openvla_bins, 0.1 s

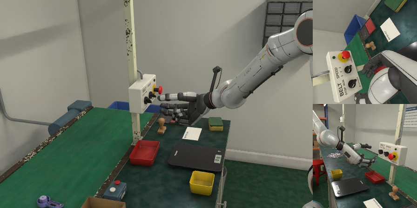R 30 -3 1216, -99 -4 15, 11 46 88, 61, tips 21 25 177, 33 108 178, 9 108 178, -14 57 94, -30 55 84. Camera 1464, -3 -92 -39

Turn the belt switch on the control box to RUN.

126 127 129 128 128 128 111 128 130 128 128 125 128 128 126 128 128 128 128 128 128 128
